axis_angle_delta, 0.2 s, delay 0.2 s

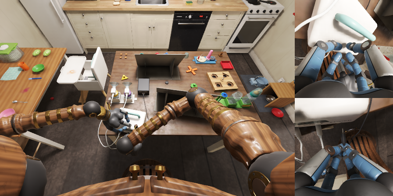R 303 95 36, 22 -4 -97, -87 -47 -18, 0, tips 0 -7 180, 8 1 183, -4 8 183, -13 -3 184. L 413 144 133, 7 -46 -88, 89 -37 27, 26, tips 0 23 179, 21 1 178, 0 -23 179, -23 0 179. Base. Head 0 57. Camera 104 3 938, 54 0 -84, 0 -100 0

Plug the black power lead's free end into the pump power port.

right position: 0.9 -0.1 -0.2; thumb: 0.0 1.6 -0.9; index: -2.6 -0.1 -1.4; middle: 0.3 -2.5 -1.3; ring: 2.8 0.3 -1.6
left position: 0.0 0.0 -0.7; rotation: -0.28 0.96 -0.08 0.2; gripper: 3.0; thumb: 0.0 0.0 0.0; index: 1.5 -0.9 0.7; middle: 0.7 -0.4 0.2; ring: 0.0 0.1 0.0
base: 0.0 0.0 0.0
head: -0.1 0.0
